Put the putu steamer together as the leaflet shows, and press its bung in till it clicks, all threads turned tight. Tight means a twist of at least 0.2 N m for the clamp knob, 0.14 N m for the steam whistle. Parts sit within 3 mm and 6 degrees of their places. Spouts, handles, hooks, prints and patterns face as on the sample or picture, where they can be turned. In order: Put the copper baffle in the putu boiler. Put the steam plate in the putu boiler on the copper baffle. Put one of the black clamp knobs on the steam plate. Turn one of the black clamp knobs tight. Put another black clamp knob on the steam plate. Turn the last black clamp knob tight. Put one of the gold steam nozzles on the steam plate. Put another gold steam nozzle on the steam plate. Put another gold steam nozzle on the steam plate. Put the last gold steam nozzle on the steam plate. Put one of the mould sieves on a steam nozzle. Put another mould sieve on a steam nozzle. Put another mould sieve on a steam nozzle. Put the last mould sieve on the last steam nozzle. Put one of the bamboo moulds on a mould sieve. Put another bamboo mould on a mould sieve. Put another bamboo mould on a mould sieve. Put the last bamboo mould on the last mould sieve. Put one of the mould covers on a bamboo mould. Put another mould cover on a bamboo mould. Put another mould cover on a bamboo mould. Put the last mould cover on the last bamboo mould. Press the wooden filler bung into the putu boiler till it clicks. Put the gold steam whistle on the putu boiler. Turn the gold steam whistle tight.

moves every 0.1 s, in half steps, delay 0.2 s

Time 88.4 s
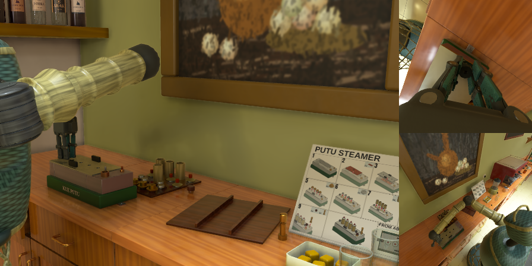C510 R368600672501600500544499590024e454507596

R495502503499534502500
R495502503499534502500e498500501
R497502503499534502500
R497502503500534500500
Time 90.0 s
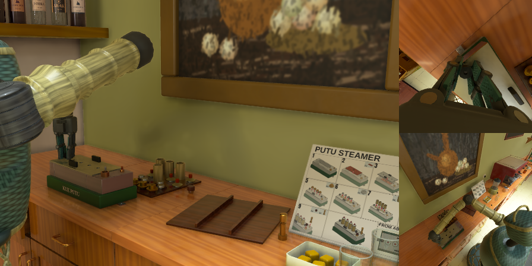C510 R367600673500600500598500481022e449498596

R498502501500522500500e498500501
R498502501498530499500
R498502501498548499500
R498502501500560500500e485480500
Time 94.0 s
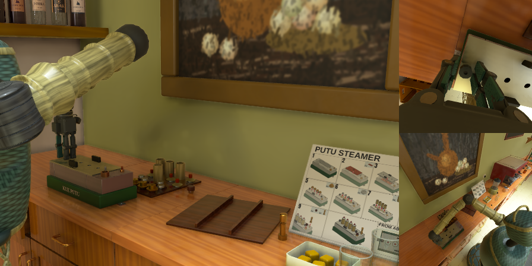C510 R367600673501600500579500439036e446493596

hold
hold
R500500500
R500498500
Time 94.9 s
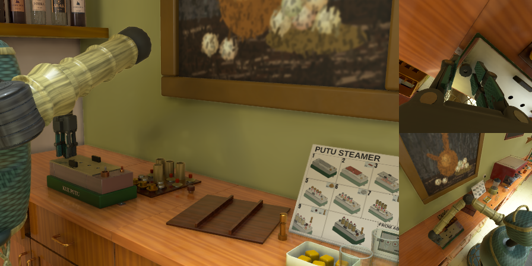C510 R367597673501600500592499460036e448494595

R561482430500488500500e575476446
R572500418499484502500e583482440
R575506415499484502500e582484436
R574508415498486499500e578488435
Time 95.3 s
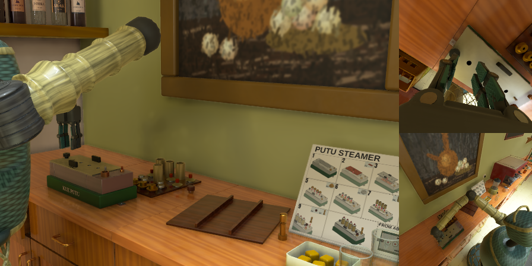C510 R376588663501600501594499466041e458487587

R574508415498486499500e573490433
R575510417498484499500e572492429
R575510417498484499500e570496426
R573508416498486499500e569496422
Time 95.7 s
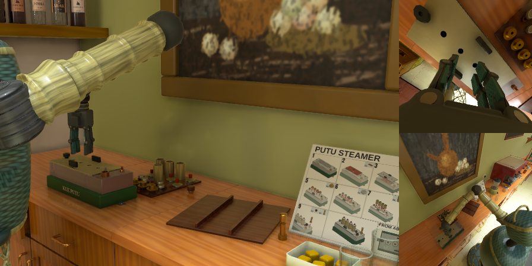C510 R392589645500600501597500477041e476484573

R574508415498486499500e567496417
R573508416498484499500e563498414
R575508417498484499500e561502409
R575510417498486499500e557502406
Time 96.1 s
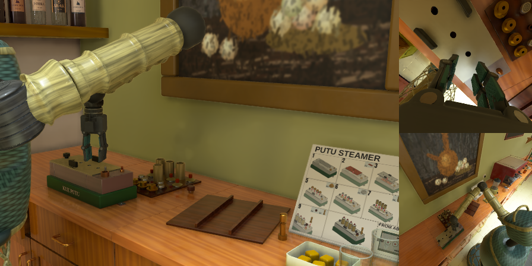C510 R407591630500600501599500487041e491483556

R573510416500486500500e552504402
R573508416500484500500e549506397
R573508416498484499500e546510392
R573508416499486498500e541512389
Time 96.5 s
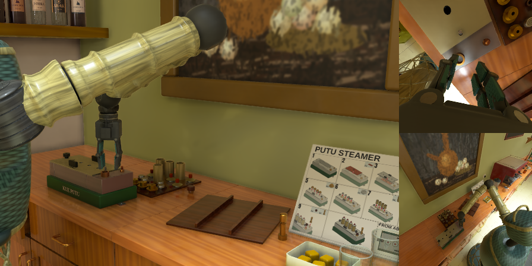C510 R425593610500600501600500500041e504483535

R573508416499486498500e536514385
R572506418498486499500e531516380
R573508416498486499500e527520375
R575508417498484499500e519520372
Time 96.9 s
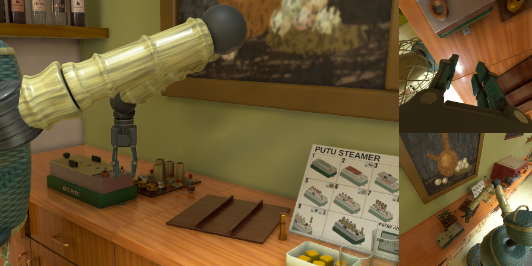C510 R442595592500600501599500511041e514486510

R574506419499484498500e514524369
R572508418499486498500e508532365
R573508416498486499500e498536365
R575508417498486499500e490538364
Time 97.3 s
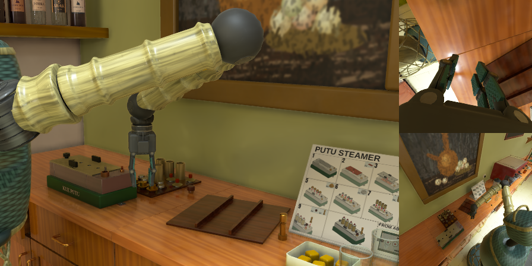C510 R458596574500600501597500523041e519491481

R575508417499486498500e484546365
R574506419499486498500
R574508419498484499500
R574508419499484498500
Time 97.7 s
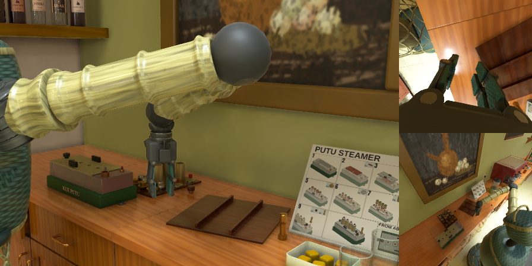C510 R475598555500600501594500533041e518501450

R574508419499486498500e455574378
R575506417498486499500
R577508418498486499500
R577508418499486498500
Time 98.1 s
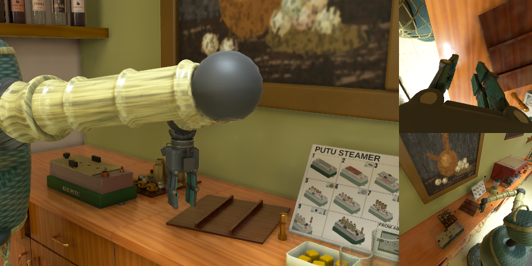C510 R491600538500600501590500544041e510515422

R575508417499486498500
R575506417499486498500
R575506417499484498500
R575508417499484498500
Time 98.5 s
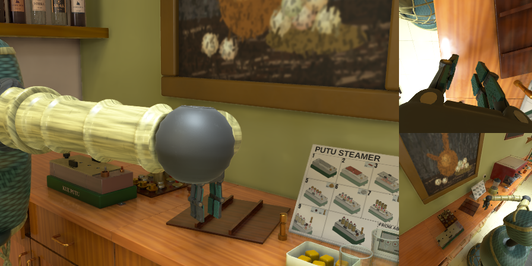C510 R507602520499600501584500554041e497533400

R577508416498486499500
R577506416498486499500
R577506416497486497500
R574508419497486497500
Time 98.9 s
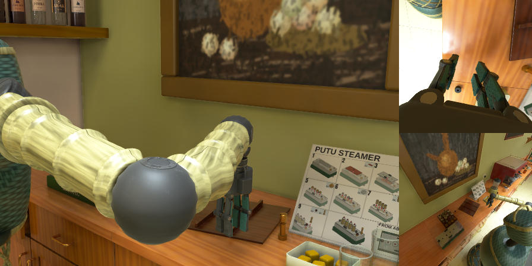C510 R521603504499600502578500562041e484549387

R569512424499486498500
R550526445499488498500
R529536469498492499500
R513532489
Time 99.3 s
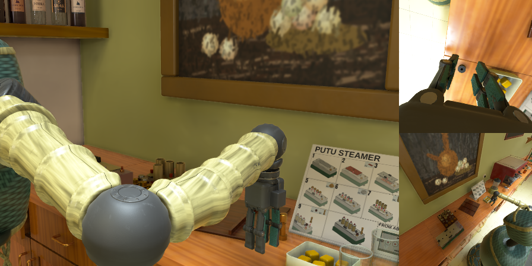C510 R539606485499600501570500571041e476556382

R504522499
R498514501
R498508501
R497504503e498508499
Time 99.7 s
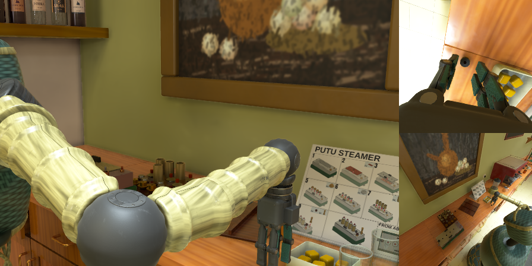C510 R544613480499600501567500574041e475556381

R497502503
R497500503
hold
hold
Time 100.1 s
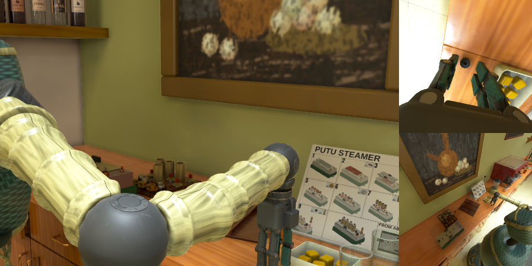C510 R544615480500600500568500574041e475557381

R498500501
hold
hold
hold
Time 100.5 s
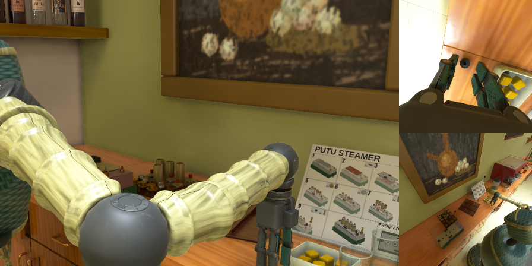C510 R544615480500600500568500574041e475557381

R498502501
hold
hold
hold
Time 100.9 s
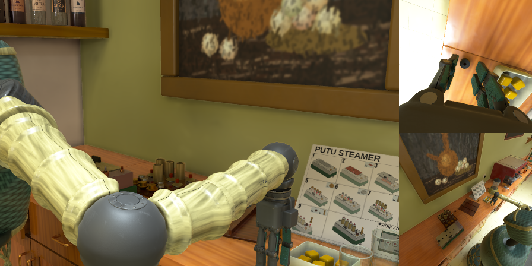C510 R543615481500600500568500574041e475557381

R501512498
R499524498
R499534498
R498538499
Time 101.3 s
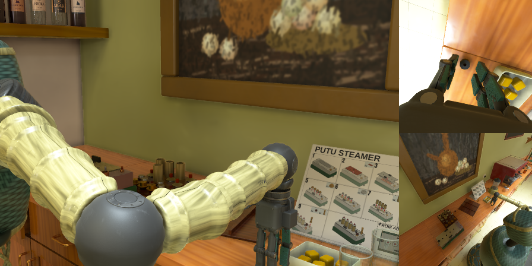C510 R543616481500600500568500574041e475557381

R498532501
R498522501
R497510503501500498500
hold
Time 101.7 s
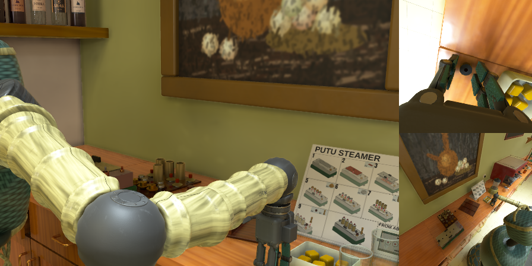C510 R543623480499600500567500574041e475556381

hold
R498498501500500500477
hold
hold
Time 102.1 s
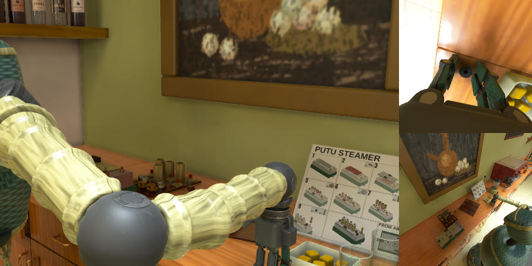C510 R543625480500600500568500574041e475556381

hold
hold
hold
R499486502
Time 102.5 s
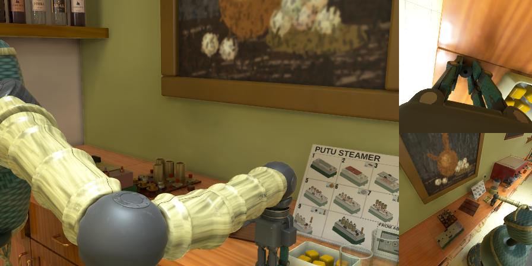C510 R543625480500600500568500574022e475556381

R497474503
R484462519
R469456537e510494507
R452460559e521490514
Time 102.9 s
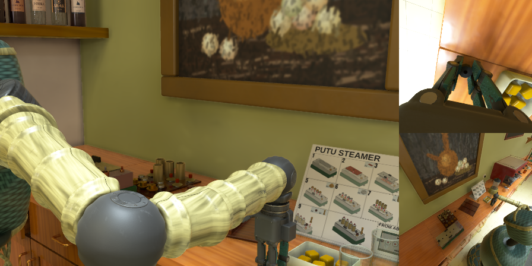C510 R543621481500600501568500574022e475556381

R437472578
R429478584
R428478586
R428478586
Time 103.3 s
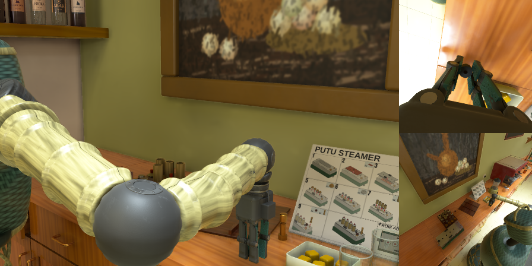C510 R531614494501600500568500574022e480553384

R431478585
R431478585
R431480583
R432480581
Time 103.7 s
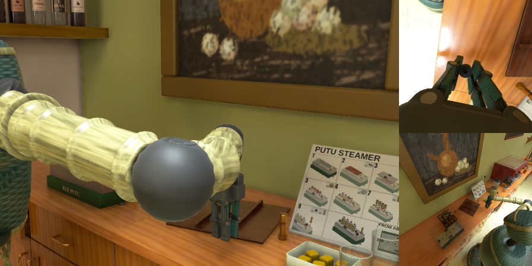C510 R516609512501600500567500574022e491541393

R434480581
R431478583
R428476586
R428478586
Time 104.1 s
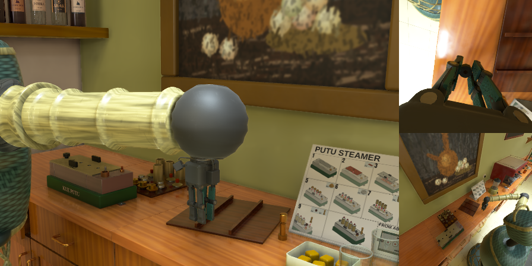C510 R503605527501600500568499574022e504524410

R430478587e542428618
R431478585e534436624
R431478585e528442624
R431478585e519444626
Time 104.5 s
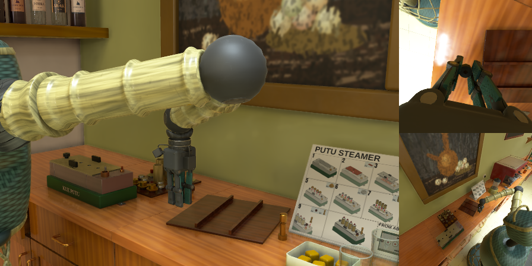C510 R485600548501600500568500574022e514506435

R431478585e513454626
R430478587e506456626
R430478587499500502500e502460627
R430478587e494464625
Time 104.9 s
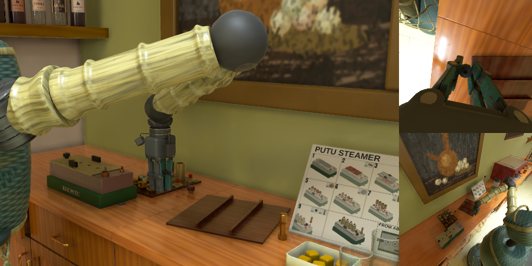C510 R470595565501600500567500574022e519493462

R430478587e487468621
R430478587502500501500e482470617
R431478585e477474614
R430478587e473478611
